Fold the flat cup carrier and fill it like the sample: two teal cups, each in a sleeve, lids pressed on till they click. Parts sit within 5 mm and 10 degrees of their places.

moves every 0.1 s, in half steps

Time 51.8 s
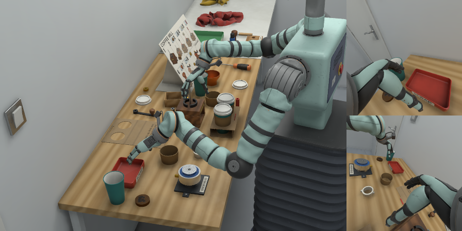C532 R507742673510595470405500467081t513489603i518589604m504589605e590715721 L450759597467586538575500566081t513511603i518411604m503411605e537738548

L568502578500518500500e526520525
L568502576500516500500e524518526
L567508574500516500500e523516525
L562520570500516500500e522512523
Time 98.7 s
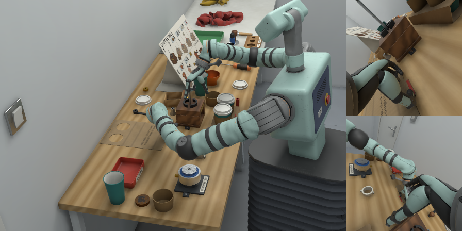C532 R507742673510595470405500467061t513489603i513589604m505536563e577732735 L475791673500600500474500404031t513491593i513430595m505464561e497745585

Lt500504501
L501494497t500501500
hold
hold
L502498499
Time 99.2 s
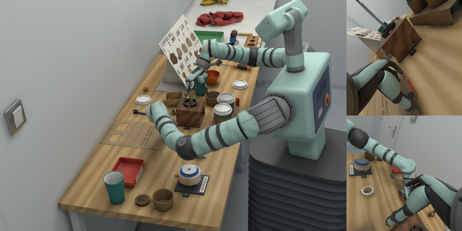C532 R507742673510595470405500468061t513489603i513589604m505536563e577732735 L475791673500600500474500404036t513494594i513428595m505464562e497745584

hold
hold
L500500496
L500502491
L498506487
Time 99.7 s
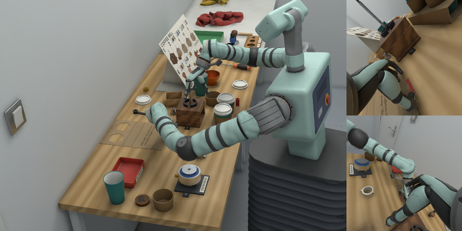C532 R507742673510595470405500468061t513489603i513589604m505536563e577732735 L475792672500600500474500403036t513494594i513428595m505464562e497745584

L496508487
L497506490
L500506496
L501508497
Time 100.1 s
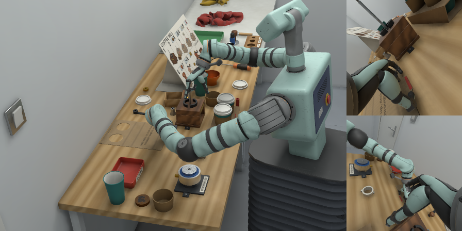C532 R507741673510595470405500468061t513489603i513589604m505536563e577732735 L474792671500600500474500404036t513494594i513427594m505464562e497746583

hold
hold
Lt500496497i500506497
hold
Lt500494498
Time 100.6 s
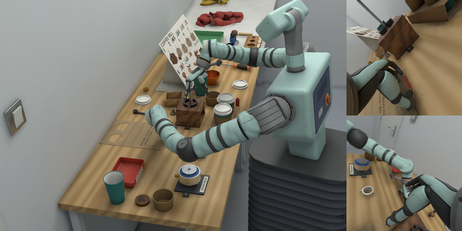C532 R507742673510595470405500467061t513489603i513589604m505536563e577732734 L474793670500600500474500403030t513490591i513431591m505464562e497746583

Lt501495499i501504499
L504500498t501495500i501505500
L504500498t501494500
Lt500498500i500501500
Lt500496499i500504499m500500499
Lm500500498
Lm500500497
Lt501495499i501505499
